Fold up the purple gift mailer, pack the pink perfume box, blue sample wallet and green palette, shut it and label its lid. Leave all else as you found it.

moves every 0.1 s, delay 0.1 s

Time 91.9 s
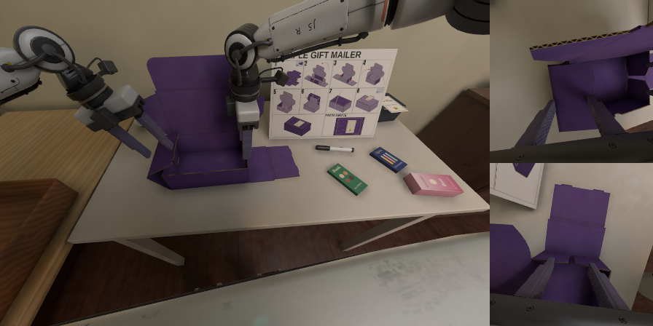C552 R501592338500600501512501401069e565499307 L438586330535594504593465511066e382532263

L474513497502500484500
L484522499502500485500
L496525501501500487500
L507520502500500493500
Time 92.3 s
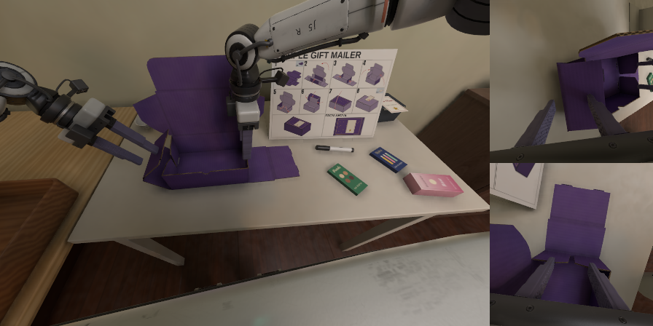C552 R501592338500600501512501401068e565499307 L430593329556582507582443510066e375540252

L513512503500500498500
L511506502
hold
L501503501
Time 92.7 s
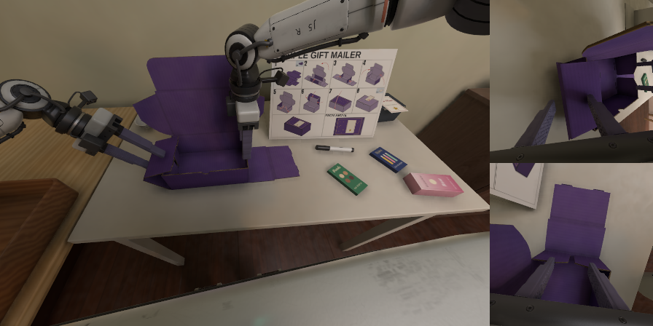C552 R501592338500600501512501401068e565499307 L433596329560580508579440509066e376544251

hold
L502502502
L509498504499501502500
L516494507499501503500
L518492507499500503500e507492514
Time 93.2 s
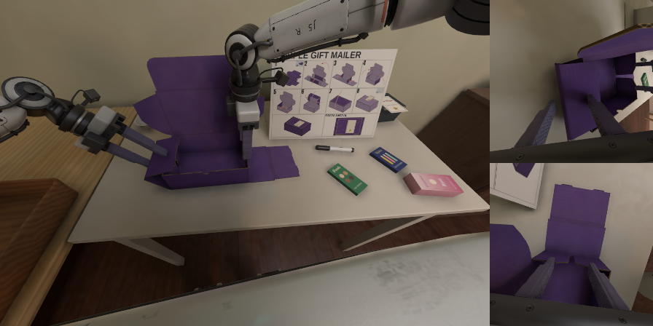C552 R501592338500600501512501401068e565499307 L436595330559580507580441509066e376543253

L517493504499500503500e506491512
L517496503499500506500
L517499503499500510497
L516501503499500511500
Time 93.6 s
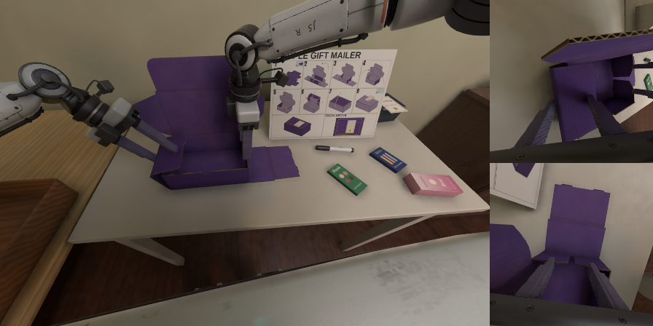C552 R501592338500600501512501401068e565499307 L443593331552585505584447510066e379540258

L513503503499500511500
L507505502498500510500
L502508502498500510489
L499511502499500511500
